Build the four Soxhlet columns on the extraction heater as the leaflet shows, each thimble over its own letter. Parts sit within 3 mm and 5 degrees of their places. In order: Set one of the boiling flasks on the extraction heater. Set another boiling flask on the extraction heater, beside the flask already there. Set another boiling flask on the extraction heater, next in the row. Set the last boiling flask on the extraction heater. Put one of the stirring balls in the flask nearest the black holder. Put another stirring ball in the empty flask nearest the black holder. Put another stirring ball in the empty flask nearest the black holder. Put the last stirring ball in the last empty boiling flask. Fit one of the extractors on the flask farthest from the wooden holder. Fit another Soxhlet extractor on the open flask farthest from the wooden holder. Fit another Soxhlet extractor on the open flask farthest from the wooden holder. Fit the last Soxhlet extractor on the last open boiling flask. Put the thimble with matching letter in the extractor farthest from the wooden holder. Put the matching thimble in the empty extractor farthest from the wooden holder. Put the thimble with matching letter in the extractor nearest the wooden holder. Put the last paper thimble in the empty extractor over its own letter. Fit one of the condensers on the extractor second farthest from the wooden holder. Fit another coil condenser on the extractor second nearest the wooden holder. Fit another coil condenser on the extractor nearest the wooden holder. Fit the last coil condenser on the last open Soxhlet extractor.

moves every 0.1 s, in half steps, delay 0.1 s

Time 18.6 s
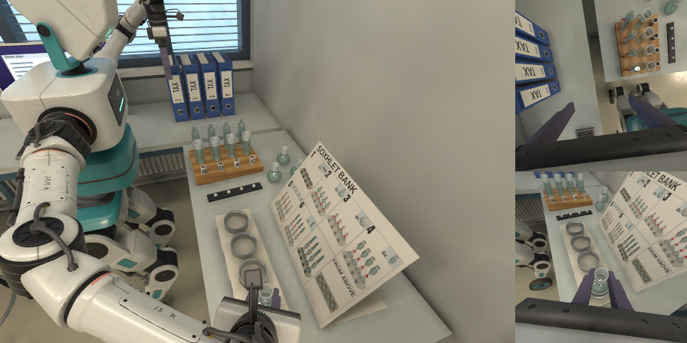C540 R506634309514573567598500479031e429574295 L408582511500600500531500405128e354550551

R500520500500500500527
R500510500
hold
hold
hold
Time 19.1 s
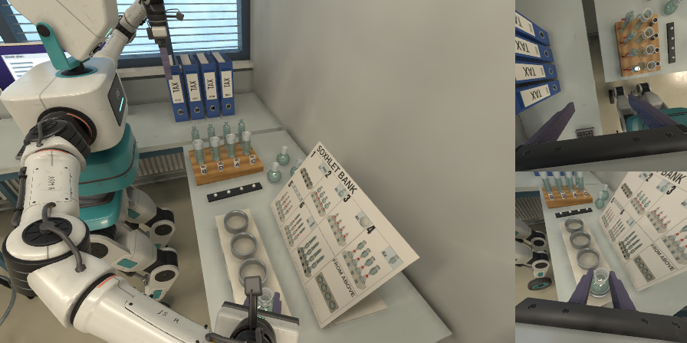C540 R506638309514573567598500479048e430575296 L408582511500600500531500405128e354550551

hold
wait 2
R501482502
R502460506
R509438516499502498500
R517426530499506498500
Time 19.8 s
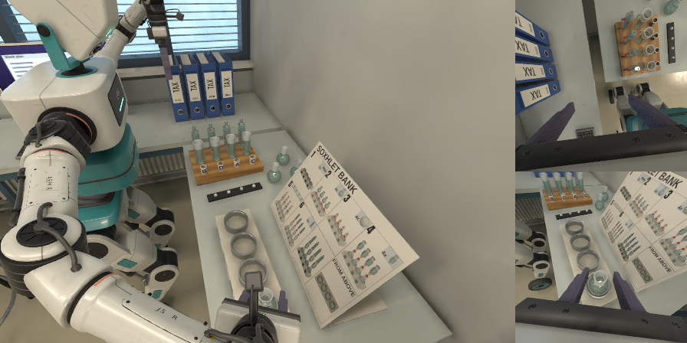C540 R507632310514573567598500479058e428573295 L408582511500600500531500405128e354550551

R531430555500510500500
R543444576498514501500
R548456585498518501500
R550462589498518501500
R548466590498518501500
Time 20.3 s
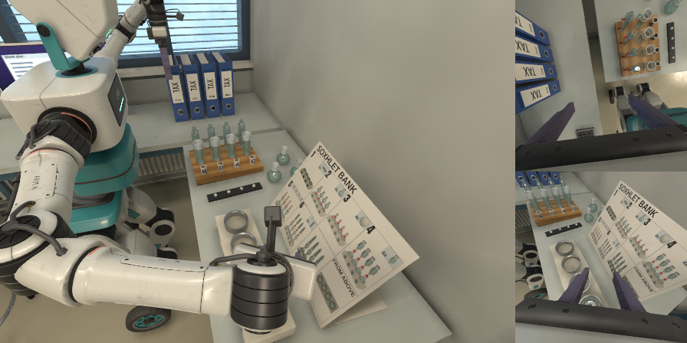C540 R516617326521574563595500468058e428571295 L408582511500600500531500405128e354550551

R548468590498520501500e521476516
R545468590499520498500
R542466593499518498500
R539468593498518501500
R538468594498520501500
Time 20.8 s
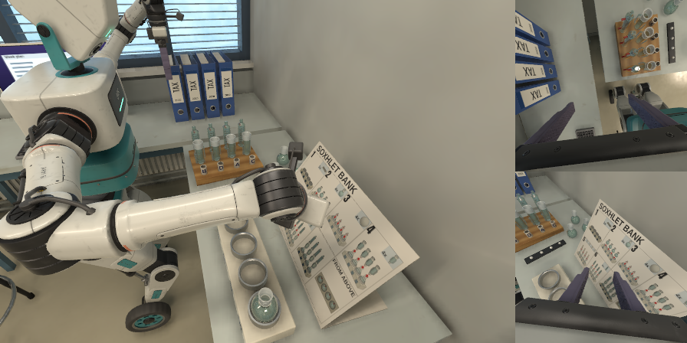C540 R529608350531576557588500452058e434565299 L408582511500600500531500405128e354550551

R535468596500520500500
R532468596500518500500
R529470596498518501500
R526472599498518501500e537456555
R522474600498518501500e533454561
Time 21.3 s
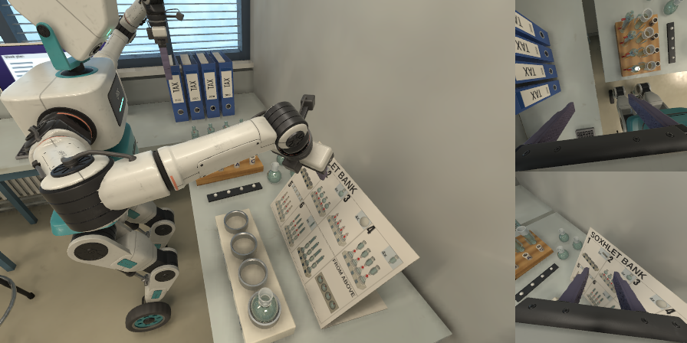C540 R538599377539577550578500438058e445557311 L408582511500600500531500405128e354550551

R519476599497520500500e533456567
R516482602498520501500e531460573
R514484603500518500500
R511490603500518500500
R509500603498518501500
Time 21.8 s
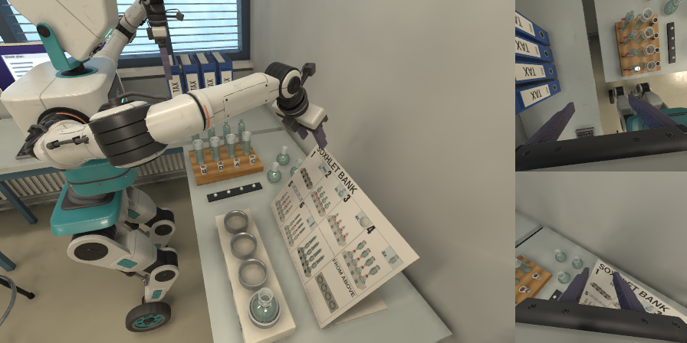C540 R544594404546579541566500425058e454545330 L408582511500600500531500405128e354550551

R506510603498518501500
R505522601498518501500
R503536597498520501500
R503552587500520500500
R501572570500518500500e508516580
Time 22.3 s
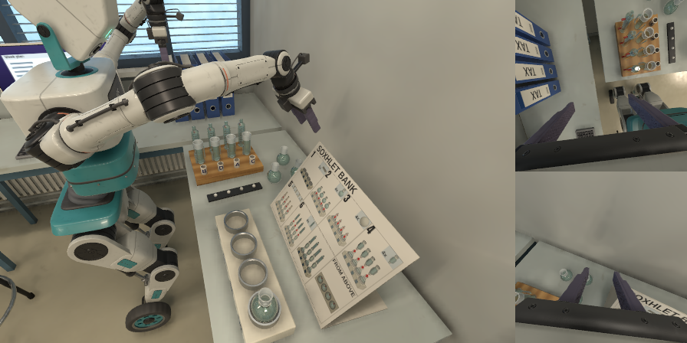C540 R546598432551581531552500414058e460541356 L408582511500600500531500405128e354550551

R502588548498518501500e510532565
R502598533500518503500e515546548
R501604520501518502500e516554534
R501602510500514500500e514556525
R500592506500510500500e511550522
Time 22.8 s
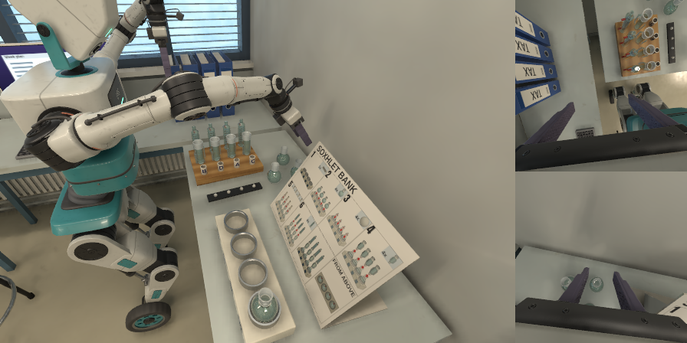C540 R546622445554582521536500407058e464552373 L408582511500600500531500405128e354550551

R500570503500506500500
R500546500
R500522500
R500506500
hold
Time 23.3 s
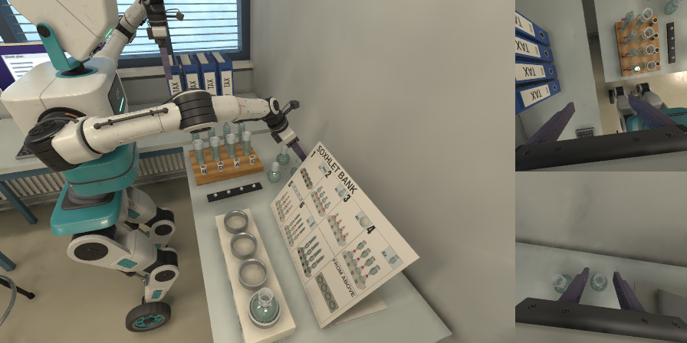C540 R546639445555582518531500405058e465560377 L408582511500600500531500405128e354550551

hold
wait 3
R500514500500502500500e503514500
R500530500e506530498
R500542500
R500544500
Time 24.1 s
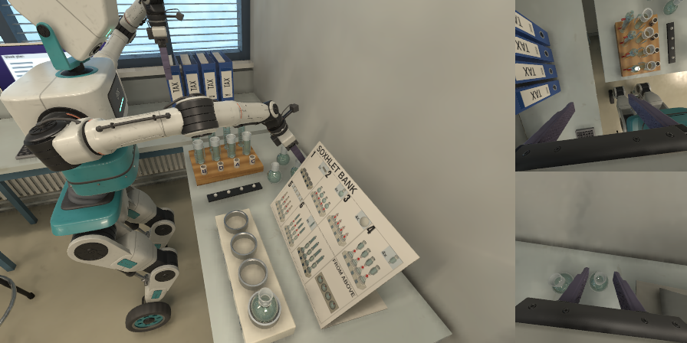C540 R546643445555582517531500405058e466564377 L408582511500600500531500405128e354550551

R498536501
R500526500
R500512500
hold
hold
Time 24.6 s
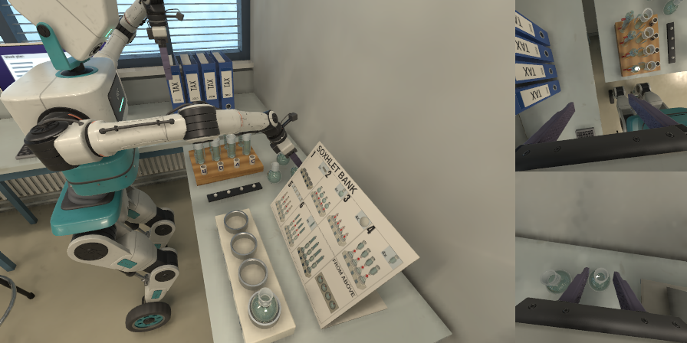C540 R546650445555582518531500405058e466568378 L408582511500600500531500405128e354550551

R502498499500500500460
R500500500500500500460
R500500500500500500460
hold
R500500500500500500464
hold
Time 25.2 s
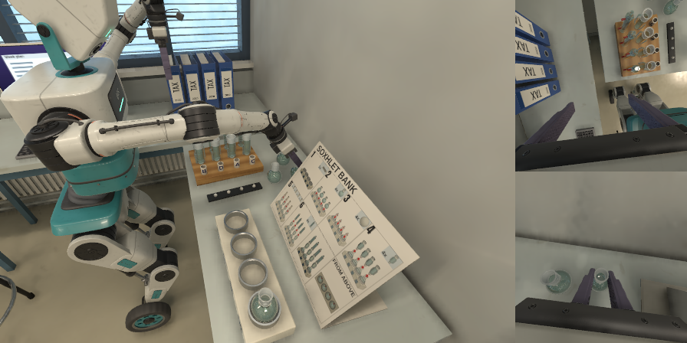C540 R546650445555582518531500405031e466568378 L408582511500600500531500405128e354550551

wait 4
R497482497
R494462492
R486436480500506500500
R476420468500514500500
R468410456500522500500
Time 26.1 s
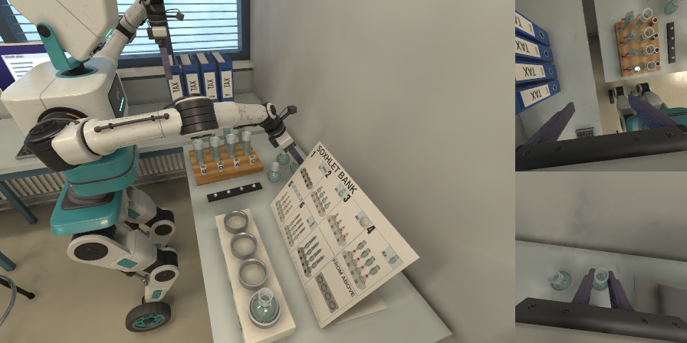C540 R544640442556581516527500404031e466562374 L408582511500600500531500405128e354550551

R463412447500528503500
R459416440500532503500e478428468
R454422437498532501500
R449430428498532501500
R448440421498532501500
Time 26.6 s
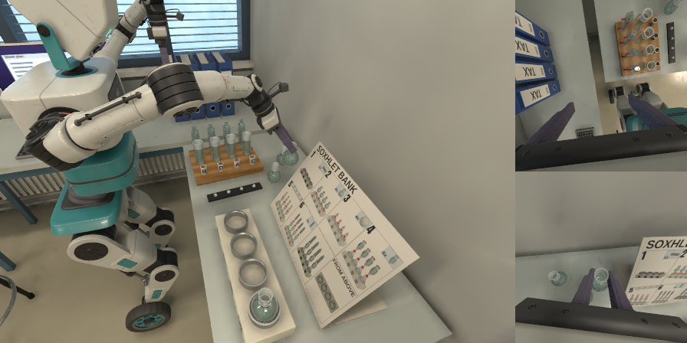C540 R532617427558582501502500400031e461543364 L408582511500600500531500405128e354550551

R447454413498532501500
R445466408498532501500e480478436
R446480402498532501500e481490432
R449492397498532501500
R452506394498532501500e484508432
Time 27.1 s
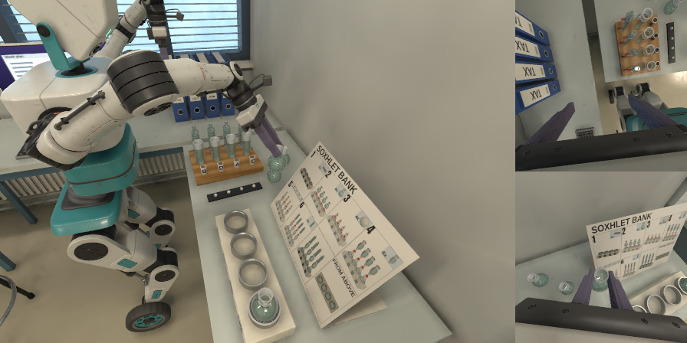C540 R518608403556582485473501404031e455534347 L408582511500600500531500405128e354550551

R458514394498532501500e489522428
R463520392498532501500e487528432
R466524392498532501500e487538429
R472526393500532500500e484542432
R476528392500534500500e478538434
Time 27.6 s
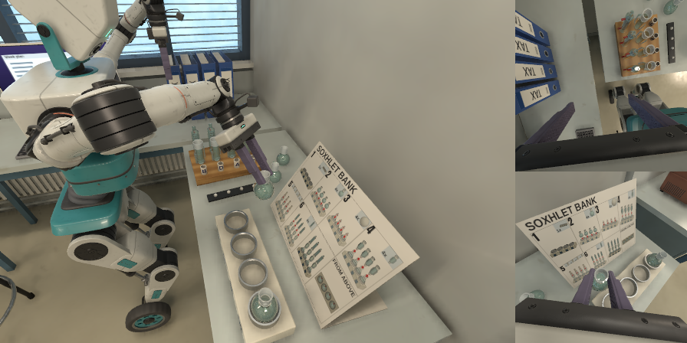C540 R507612375549582470447501415031e450540328 L408582511500600500531500405128e354550551

R479528392498532501500e477548436
R482528392498532501500e474550438
R485530390498532501500
R487528393498530501500
R491530400500526500500
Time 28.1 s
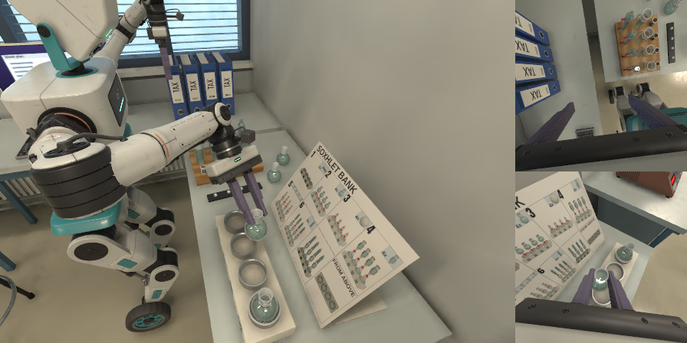C540 R501620345537582457424500435031e443553310 L408582511500600500531500405128e354550551

R493532411499522498500e467548458
R494532440
R497528469498504501500
R498516488
R500506497500502500500
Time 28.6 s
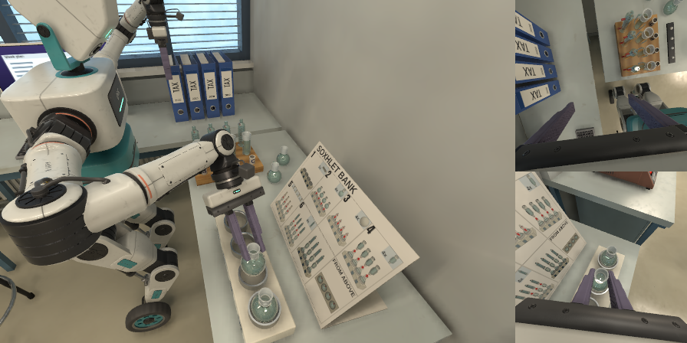C540 R500628328531582452416500445031e435563300 L408582511500600500531500405128e354550551

hold
hold
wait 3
R500514500
R498528501e502514499
R498534501e504520499
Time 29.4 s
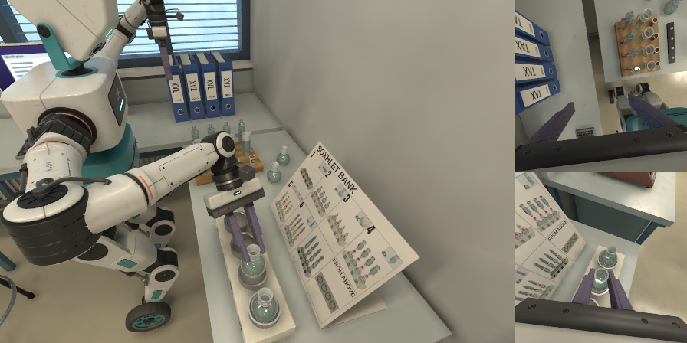C540 R500630328531582452416500446031e435563300 L408582511500600500531500405128e354550551

R500530500e503510500
R500526500e503506500
R500518500500498500527e500504500
R500510500
R501502502
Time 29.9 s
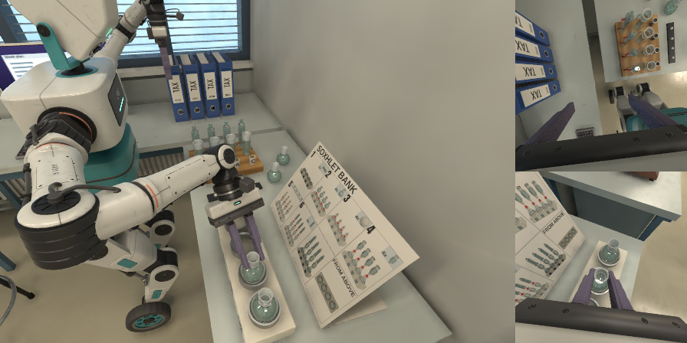C540 R500637328531582452416500446031e436566301 L408582511500600500531500405128e354550551

hold
hold
hold
hold
hold
R500482500
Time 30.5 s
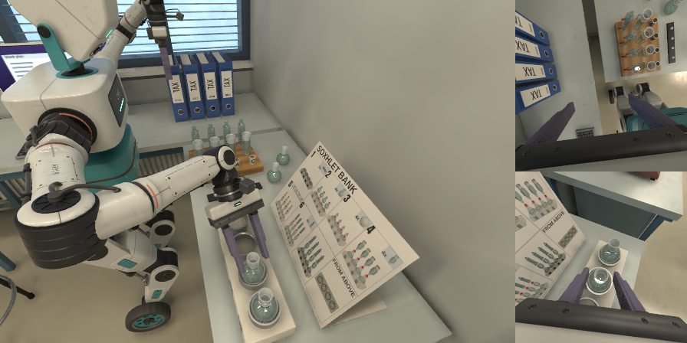C540 R500638328531582452416500445058e436566301 L408582511500600500531500405128e354550551

R500462503
R502438512500498500500
R505426522500492500500
R512440548500484500500
R517466572500480500500
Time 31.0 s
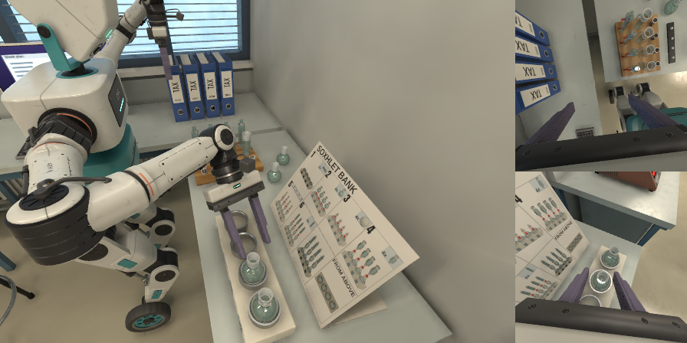C540 R501624332533582454419500442058e436564301 L408582511500600500531500405128e354550551

R522490591500476500500
R524504603500472500500e548470554
R525510607500470500500e548472559
R525512607500470500500e546478563
R524512606500470500500e542486562
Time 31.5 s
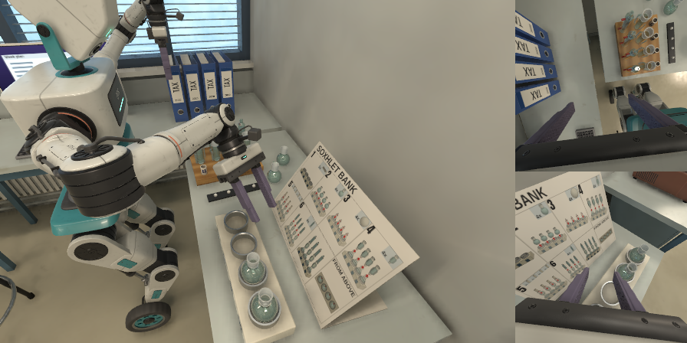C540 R507623358544582463436499424058e447556313 L408582511500600500531500405128e354550551

R523512607502470499500e538492560
R524512608502470499500e535494562
R525512607503470500500e532496565
R525512607503470500500e529498565
R525512607502470499500
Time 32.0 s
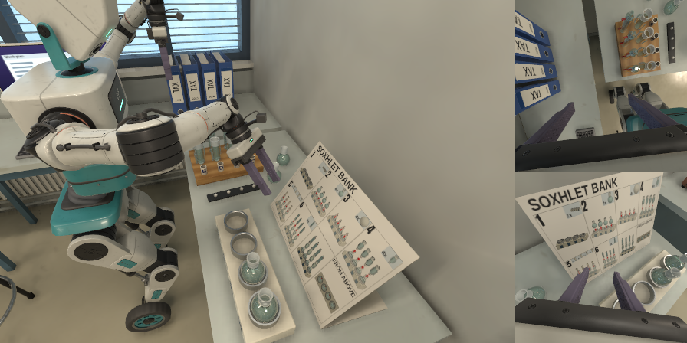C540 R514626387552582476459499409058e458553331 L408582511500600500531500405128e354550551

R524514608502470499500
R524514608502470499500
R525512607502470499500
R524512606500470500500e512508566
R525512607500470500500e509510566
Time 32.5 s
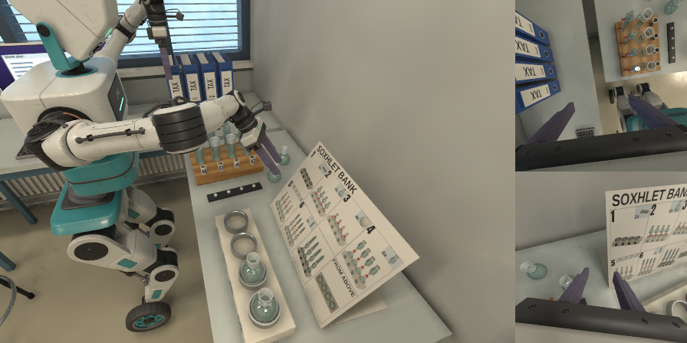C540 R521630417557582491485500401058e465556350 L408582511500600500531500405128e354549551

R525512607502470499500e507516567
R525510607502470499500
R525510607502470499500
R524512606502470499500
R526512604502472499500
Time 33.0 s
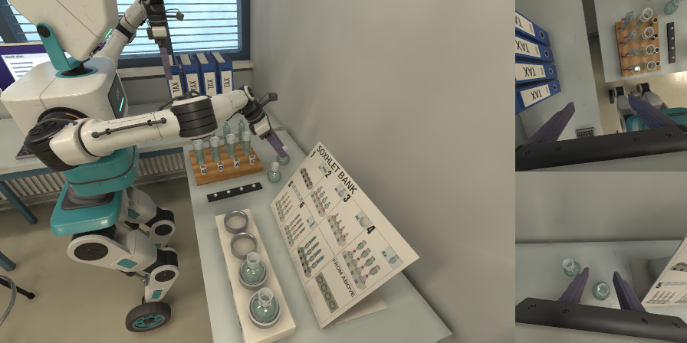C540 R528633449556582508516499401058e466562374 L408582511500600500531500405128e354550551

R526512599502476499500
R523516588502480499500
R515520561502486499500
R510520533
R508512512
